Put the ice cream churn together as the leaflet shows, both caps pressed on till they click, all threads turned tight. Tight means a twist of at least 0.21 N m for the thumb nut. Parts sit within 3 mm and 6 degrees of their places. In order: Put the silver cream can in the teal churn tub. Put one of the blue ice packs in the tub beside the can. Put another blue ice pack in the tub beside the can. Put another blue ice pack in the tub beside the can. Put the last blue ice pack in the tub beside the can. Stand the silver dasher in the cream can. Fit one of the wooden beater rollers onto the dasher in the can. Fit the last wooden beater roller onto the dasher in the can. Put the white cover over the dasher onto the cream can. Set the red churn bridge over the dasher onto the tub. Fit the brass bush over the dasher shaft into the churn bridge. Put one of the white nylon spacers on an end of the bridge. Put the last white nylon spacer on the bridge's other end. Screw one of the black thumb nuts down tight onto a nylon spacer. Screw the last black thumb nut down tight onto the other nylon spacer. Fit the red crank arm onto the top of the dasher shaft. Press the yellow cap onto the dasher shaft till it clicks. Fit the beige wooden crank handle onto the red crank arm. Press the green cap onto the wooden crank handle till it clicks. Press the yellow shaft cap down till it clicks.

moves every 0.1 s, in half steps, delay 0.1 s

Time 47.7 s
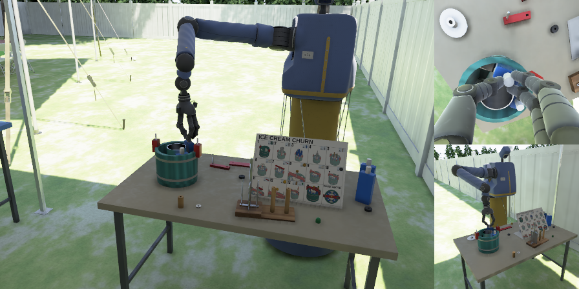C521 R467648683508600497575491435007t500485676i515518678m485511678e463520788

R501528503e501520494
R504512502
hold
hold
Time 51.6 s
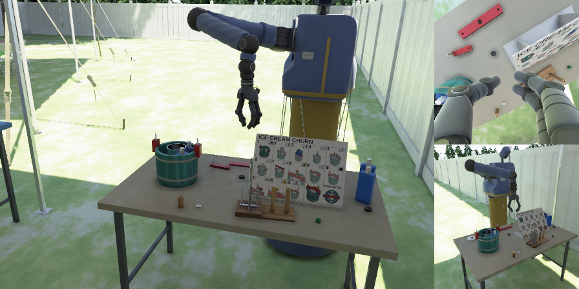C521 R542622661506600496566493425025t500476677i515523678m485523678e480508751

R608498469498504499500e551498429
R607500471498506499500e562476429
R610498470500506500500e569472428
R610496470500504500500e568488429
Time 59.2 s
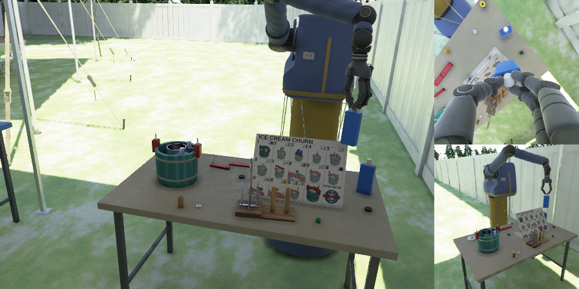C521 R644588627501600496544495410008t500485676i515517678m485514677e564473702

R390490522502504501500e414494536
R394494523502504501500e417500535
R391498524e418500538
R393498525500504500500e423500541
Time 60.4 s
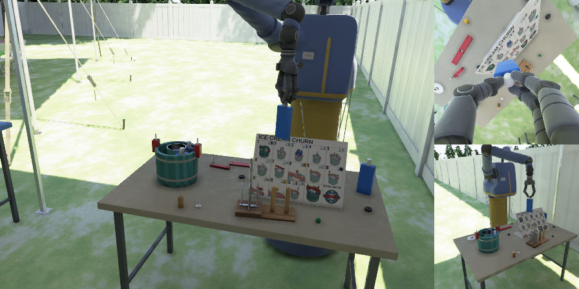C521 R573587641501600496536496407008t500485676i515517678m485514677e513471732

R394498523502504501500e449510547
R394498523499504502500e450510548
R392498522499504502500e452512549
R392498522500504500500e458512547
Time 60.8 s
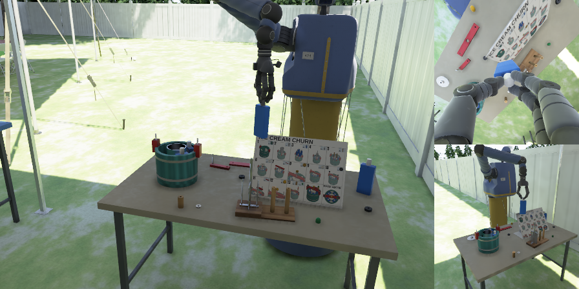C521 R550588645501600496534496406008t500485676i515517678m485514677e501473744

R391498524502504501500e460512546
R393498525501504503500e462514542
R394498523499504502500e458526541
R394498523499504502500
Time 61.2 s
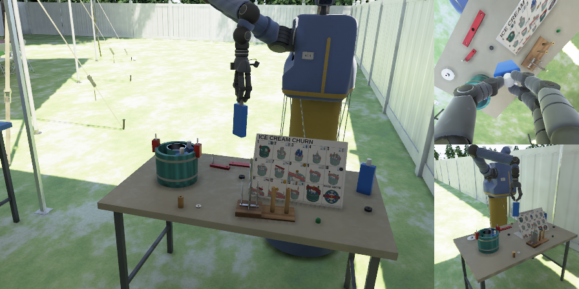C521 R526588650502600497531496405008t500485676i515517678m485514677e492475755

R391500524
R392498522501504503500
R394498521e478514530
R394498523499504502500e481512529
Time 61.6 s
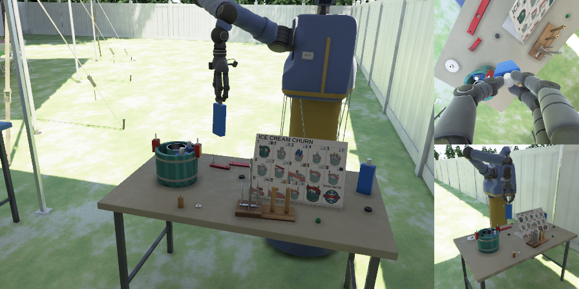C521 R502589654501600496529496404008t500485676i515517678m485514677e484480764

R394498523499504502500e482514525
R393498525499504502500e483516519
R394500523500504500500e485516513
R394504523500504500500e488518508
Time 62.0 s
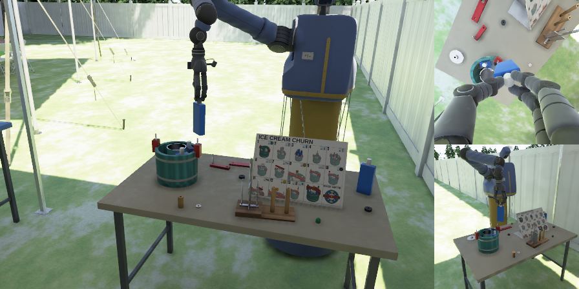C521 R479590659501600496526496404008t500485676i515517678m485514677e480482771

R392508522501504503500e490522502
R394512523501504503500e490526498
R398520523499504502500t500516493i500484494m500489496e490528493
R405536522499504502500e490534489
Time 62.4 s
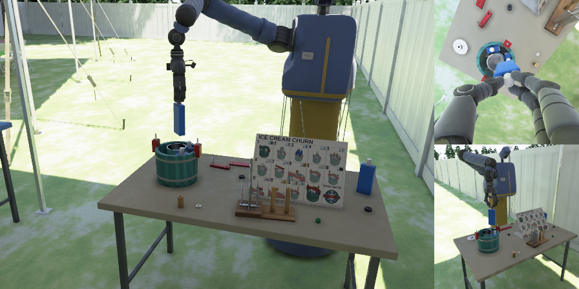C521 R455592664502600497523496403008t500485676i515517678m485514677e477485773

R420550517e487550485
R449552511e484560486
R480546506
R498526504499502502500
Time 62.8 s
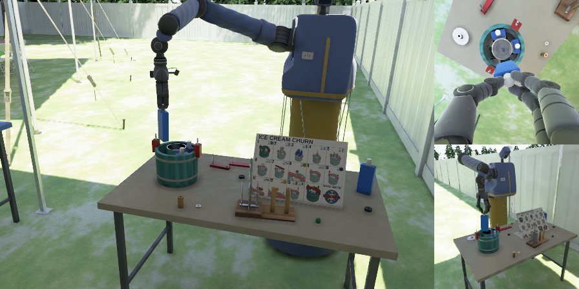C521 R438603667502600497522496402008t500485676i515517678m485514678e474494772

R505506502
hold
R505496502499500502500
hold
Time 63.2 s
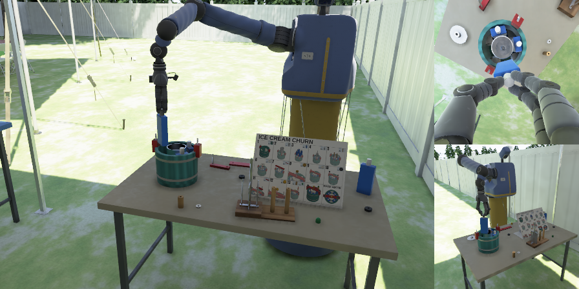C521 R437607668501600496521496402008t500485676i515517678m485514678e473496773

hold
hold
hold
hold
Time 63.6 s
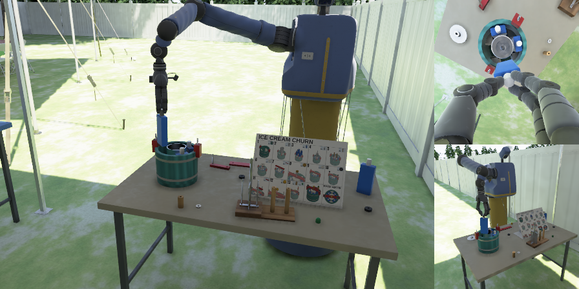C521 R437607668501600496521496402008t500485676i515517678m485514678e473497773

hold
hold
R506492501
hold
hold
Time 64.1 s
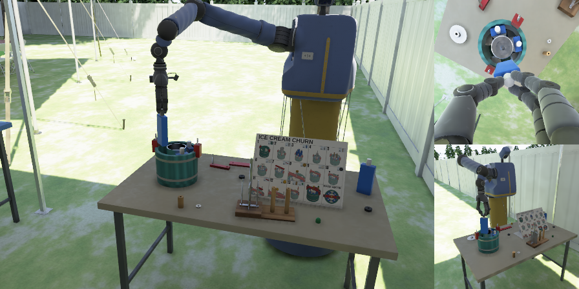C521 R437607667501600496521496402008t500485676i515517678m485514678e473496773

hold
R504506502498502499500
R504518500497504497500
R504524502
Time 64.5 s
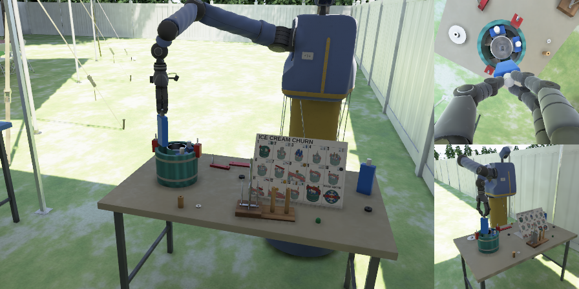C521 R437608667501600496520495402008t500485676i515517678m485514678e473497773

R504520502
R509516504
R511518505
R507526505497500501500
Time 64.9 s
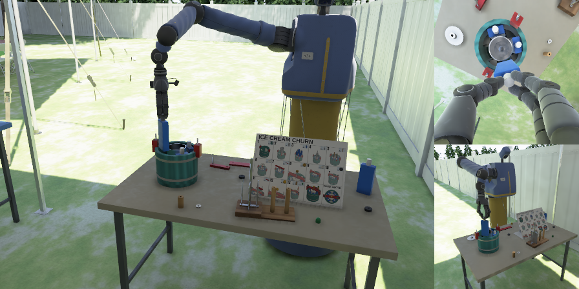C521 R438614667502600495519495402008t500485676i515517678m485514678e472500774

R503538503e488546497
R501552503e490554489
R502564501e494554480
R503570499i500483493e492562488
